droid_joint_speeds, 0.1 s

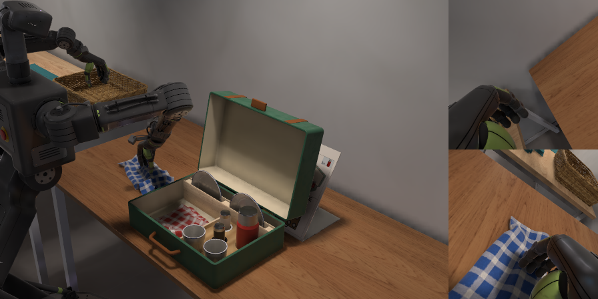R joints 100 25 -134 101 -62 14 148, 424 -27 44, -1 0 -100, 17 99 0, 51, tips 15 14 124, 21 79 125, 4 80 126, -13 80 122, -27 82 109. L joints 111 78 -97 123 74 -74 48, 445 320 275, 0 1 -100, -100 -1 0, 50, tips 15 -14 124, 21 -79 125, 4 -80 125, -13 -80 121, -28 -82 109. Torso joints 434. Base. Camera -541 -1508 1021, 60 65 -46, 74 -67 1

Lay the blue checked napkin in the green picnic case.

[-0.27, -0.05, 0.03, -0.21, -0.01, -0.05, -0.15, 0.47, 0.000, 0.000, 0.000, 0.000, 0.000, 0.000, 0.000, 0.000, 0.000, 0.000, 0.000, 0.000, 0.000, 0.000, 0.000, 0.00, 0.00, 0.00, 0.00, 0.00, 0.00, 0.00, 0.47, 0.000, 0.000, 0.000, 0.000, 0.000, 0.000, 0.000, 0.000, 0.000, 0.000, 0.000, 0.000, 0.000, 0.000, 0.000, 0.000, 0.000, 0.000, 0.00]
